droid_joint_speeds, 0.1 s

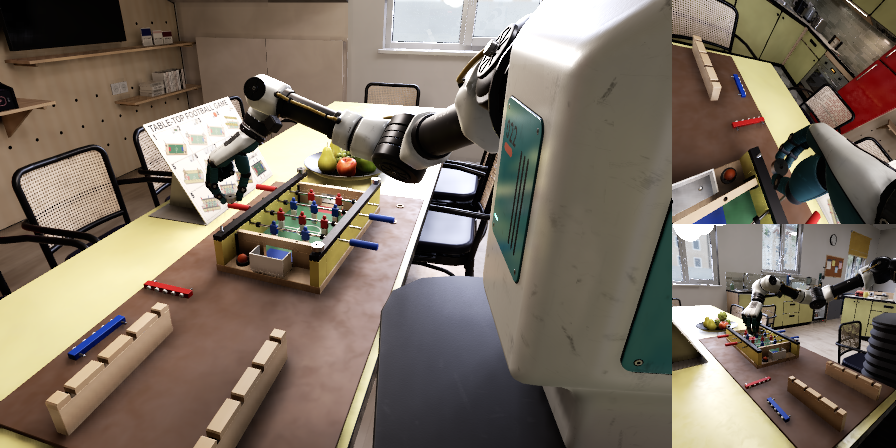R joints 31 55 72 73 -78 -38, 502 -547 920, 1 3 -100, 91 41 2, 16, tips 15 32 124, 23 64 125, 6 61 125, -10 43 56, -22 42 51. Torso joints 335. Base. Camera 166 289 1286, 11 -89 -45, -99 -13 0

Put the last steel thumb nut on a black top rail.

[0.28, -0.21, -0.18, -0.02, -0.36, -0.51, 0.99, 0.000, 0.000, 0.000, 0.000, 0.000, 0.000, 0.000, 0.000, 0.000, 0.000, 0.000, 0.000, 0.000, 0.000, 0.000, 0.000, 0.000, 0.000, 0.00]
